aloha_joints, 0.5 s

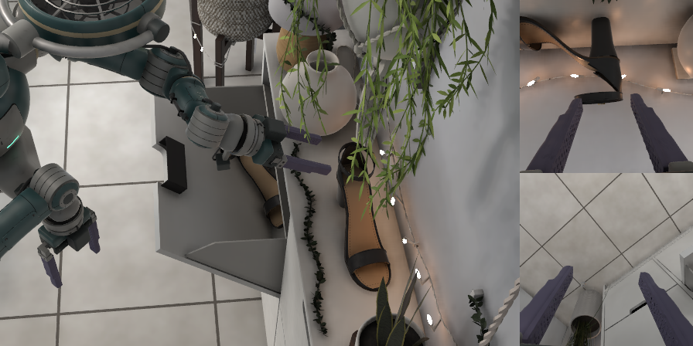R joints 80 13 -83 101 -99 97 -93, 292 -9 936, 0 0 -100, 0 100 0, 80. L joints 61 35 -44 84 2 -96 67, 521 381 1060, 55 67 -50, -77 63 0, 58. Torso joints 562. Camera 973 -413 2197, -35 49 -80, 78 63 4
[1.063, 0.616, -0.760, 1.468, 0.028, -1.683, 1.168, 0.72, 1.388, 0.224, -1.443, 1.768, -1.729, 1.690, -1.622, 1.00, 0.562]

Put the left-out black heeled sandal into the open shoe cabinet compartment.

[1.083, 0.619, -0.763, 1.469, 0.039, -1.694, 1.159, 0.72, 1.404, 0.223, -1.430, 1.771, -1.711, 1.704, -1.618, 1.00, 0.507]
